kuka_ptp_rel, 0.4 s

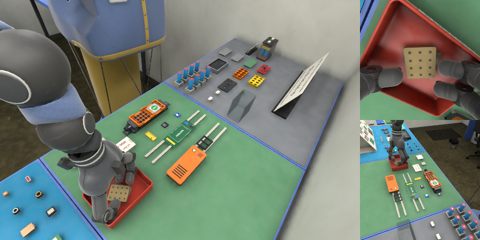R joints 116 61 -123 116 -66 6 13, 692 -379 825, 11 13 -99, -65 76 2, 40, tips 0 -33 159, 15 31 161, -15 29 159. Torso joints 558. Camera 908 -416 1325, -47 47 -75, 64 76 8

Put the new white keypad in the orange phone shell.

PTP_REL {A1 2.35, A2 0.52, A3 1.69, A4 0.68, A5 -2.98, A6 2.25, A7 0.53}
GRIP(41.0)
